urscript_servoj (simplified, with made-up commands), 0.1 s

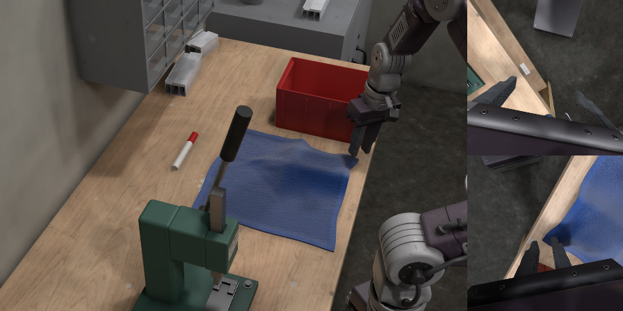R joints 93 50 105 12 21 -12, 60 -586 42, 7 -8 -99, 100 -3 7, 25. L joints -27 40 77 0 63 27, 458 -21 210, 0 0 -100, 0 100 0, 110. Torso joints 772. Camera 860 313 1031, -34 -67 -66, -90 44 2
right: servoj([1.6204, 0.8747, 1.8346, 0.2142, 0.3633, -0.2148])
right: rq_move(197)
left: servoj([-0.4786, 0.6981, 1.3467, -0.0002, 1.0972, 0.4791])
left: rq_move(0)
set_torso([0.772])

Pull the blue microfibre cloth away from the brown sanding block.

right: servoj([1.6196, 0.8889, 1.8318, 0.2202, 0.3525, -0.2207])
